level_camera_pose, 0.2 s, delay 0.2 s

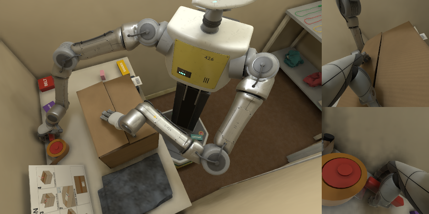R -643 1085 390, -3 100 -1, -93 -3 -38, 46, tips 13 18 134, 25 83 135, 6 77 134, -11 83 131. L -177 844 367, -1 100 0, 84 1 -55, 104, tips 6 39 114, 25 -142 111, 6 -143 112, -11 -143 108. Base. Camera 1886, 2 87 49, 100 -2 0
R339771348497600499407497462046t500500500i500500500m500500500r500500500 L456711342499600500584501445104t500500500i500500500m500500500r500500500 B500500500

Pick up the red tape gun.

R337772348502600501408502462017t503521500i502491501m501489500r499490502 L455712341500600500584500445104t500498502i500500501m500502502
